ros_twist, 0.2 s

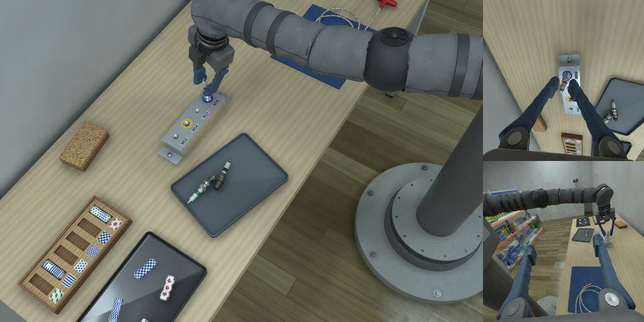R 351 -241 309, 35 92 -16, 93 -36 -4, 124. L 733 -15 90, 20 -7 -98, -64 74 -18, 22. Camera 589 689 990, 6 -49 -87, -100 -2 -5

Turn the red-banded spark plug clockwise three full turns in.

right_twist: {linear: {x: 0.000, y: 0.000, z: 0.000}, angular: {x: 0.00, y: 0.00, z: 0.00}}
right_gripper: {position: 0.124}
left_twist: {linear: {x: -0.001, y: 0.000, z: 0.000}, angular: {x: -0.39, y: 0.13, z: 1.96}}
left_gripper: {position: 0.022}
